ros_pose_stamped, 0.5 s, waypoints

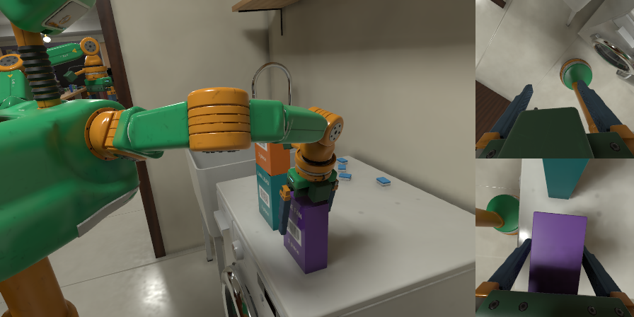R 246 -425 81, 18 20 -96, 71 -70 -1, 80. L 347 251 253, 0 0 -100, 0 -100 0, 80. Camera -249 -573 425, 81 47 -35, 47 -88 -9
right_pose: {position: {x: 0.2462, y: -0.4250, z: 0.0814}, orientation: {x: -0.915, y: -0.381, z: -0.120, w: 0.057}}
right_gripper: {position: 0.0800}
left_pose: {position: {x: 0.3466, y: 0.2511, z: 0.2531}, orientation: {x: -1.000, y: 0.000, z: 0.001, w: 0.000}}
left_gripper: {position: 0.0800}

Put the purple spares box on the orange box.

right_pose: {position: {x: 0.2458, y: -0.4252, z: 0.0786}, orientation: {x: -0.915, y: -0.381, z: -0.120, w: 0.056}}
right_gripper: {position: 0.0450}
left_pose: {position: {x: 0.3464, y: 0.2513, z: 0.2531}, orientation: {x: -1.000, y: 0.000, z: 0.000, w: 0.000}}
